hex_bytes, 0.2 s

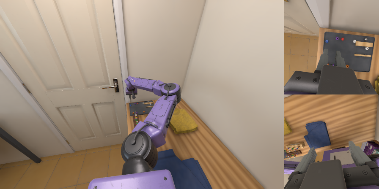R 299 139 -11, 0 100 0, 10 0 -99, 94. L -92 498 716, -4 93 37, 99 0 11, 22. Base. Head 84 33. Camera 636, 0 55 84, 100 0 0

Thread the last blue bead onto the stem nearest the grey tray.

80080080080080080000085E7E788189B7E564CC41800800800800800
